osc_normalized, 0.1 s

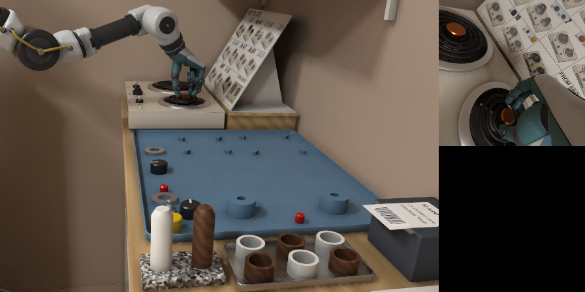R 666 -187 94, 0 2 -100, 99 16 0, 34, tips 15 22 125, 24 71 126, 6 71 125, -10 40 61, -22 39 56. Base. Camera 31 -1315 369, 53 78 -32, 84 -54 6

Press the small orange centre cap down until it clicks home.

[-0.001, 0.001, 0.006, 0.000, 0.000, 0.000, 0.30, 0.000, 0.000, 0.000, 0.000, 0.000, 0.000, 0.000, 0.000, 0.000, 0.000, 0.000, 0.000, -0.001, 0.002, 0.007, 0.000, 0.000, 0.000]
